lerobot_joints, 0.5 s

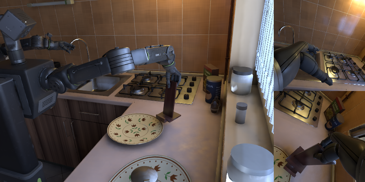R joints 11 109 -23 83 106 -58 9, 409 -615 229, -22 8 -97, 90 -37 -23, 2, tips 14 30 104, 18 45 106, 5 44 105, -11 43 101, -23 41 91. L joints 105 52 -83 134 49 -62 132, 487 41 396, 34 -77 -54, -94 -33 -13, 81, tips 13 10 103, 18 -89 104, 3 -89 105, -11 -90 102, -24 -88 86. Torso joints 803. Camera -641 -879 681, 84 37 -40, 37 -93 -7
{"right_j1.pos": 11.4, "right_j2.pos": 109.2, "right_j3.pos": -23.2, "right_j4.pos": 82.8, "right_j5.pos": 106.0, "right_j6.pos": -58.3, "right_j7.pos": 9.2, "right_grip.pos": 2, "right_thumb_x.pos": 14.1, "right_thumb_y.pos": 30.4, "right_thumb_z.pos": 104.1, "right_index_x.pos": 18.1, "right_index_y.pos": 45.2, "right_index_z.pos": 105.8, "right_middle_x.pos": 5.0, "right_middle_y.pos": 44.2, "right_middle_z.pos": 105.2, "right_ring_x.pos": -10.5, "right_ring_y.pos": 43.2, "right_ring_z.pos": 101.4, "right_little_x.pos": -23.0, "right_little_y.pos": 41.3, "right_little_z.pos": 90.8, "left_j1.pos": 105.4, "left_j2.pos": 52.5, "left_j3.pos": -82.5, "left_j4.pos": 133.6, "left_j5.pos": 48.7, "left_j6.pos": -62.3, "left_j7.pos": 131.9, "left_grip.pos": 100, "left_thumb_x.pos": 12.6, "left_thumb_y.pos": 10.3, "left_thumb_z.pos": 103.3, "left_index_x.pos": 17.8, "left_index_y.pos": -89.0, "left_index_z.pos": 104.3, "left_middle_x.pos": 3.4, "left_middle_y.pos": -89.5, "left_middle_z.pos": 105.3, "left_ring_x.pos": -10.6, "left_ring_y.pos": -90.1, "left_ring_z.pos": 102.1, "left_little_x.pos": -23.6, "left_little_y.pos": -87.9, "left_little_z.pos": 85.7, "t1.pos": 803.0}

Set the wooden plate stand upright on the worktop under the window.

{"right_j1.pos": 6.7, "right_j2.pos": 111.8, "right_j3.pos": -25.4, "right_j4.pos": 77.0, "right_j5.pos": 103.6, "right_j6.pos": -57.7, "right_j7.pos": 29.3, "right_grip.pos": 0, "right_thumb_x.pos": 16.4, "right_thumb_y.pos": 64.6, "right_thumb_z.pos": 84.5, "right_index_x.pos": 15.7, "right_index_y.pos": 22.3, "right_index_z.pos": 93.5, "right_middle_x.pos": 4.3, "right_middle_y.pos": 34.2, "right_middle_z.pos": 99.7, "right_ring_x.pos": -9.7, "right_ring_y.pos": 41.8, "right_ring_z.pos": 100.3, "right_little_x.pos": -22.9, "right_little_y.pos": 41.2, "right_little_z.pos": 90.7, "left_j1.pos": 105.4, "left_j2.pos": 52.6, "left_j3.pos": -82.5, "left_j4.pos": 133.7, "left_j5.pos": 48.7, "left_j6.pos": -62.3, "left_j7.pos": 131.9, "left_grip.pos": 100, "left_thumb_x.pos": 12.6, "left_thumb_y.pos": 10.3, "left_thumb_z.pos": 103.3, "left_index_x.pos": 17.8, "left_index_y.pos": -89.0, "left_index_z.pos": 104.3, "left_middle_x.pos": 3.4, "left_middle_y.pos": -89.5, "left_middle_z.pos": 105.3, "left_ring_x.pos": -10.6, "left_ring_y.pos": -90.1, "left_ring_z.pos": 102.1, "left_little_x.pos": -23.6, "left_little_y.pos": -87.9, "left_little_z.pos": 85.7, "t1.pos": 803.1}
